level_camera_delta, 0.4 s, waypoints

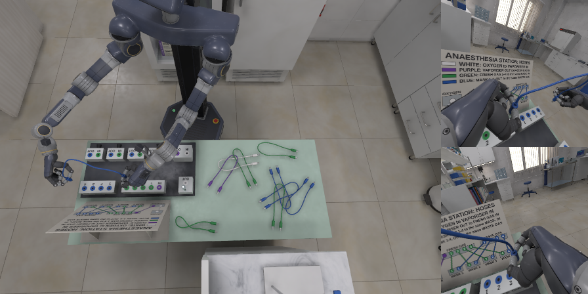R -625 1033 228, 66 65 -38, -49 -1 -87, 3, tips 17 33 107, 18 58 108, 6 45 63, -10 43 56, -22 42 51. L -378 982 236, -82 55 14, 17 0 99, 3, tips 16 -34 106, 18 -58 109, 6 -45 62, -11 -43 56, -22 -42 51. Base. Camera 1963, 4 93 36, 100 -4 0

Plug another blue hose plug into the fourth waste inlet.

R504535489500499500497t501517490i504483489m500500500r500500500l500500500 L502536494500500500497t503482490i504519487m500500500r500500500l500500500 B500500500
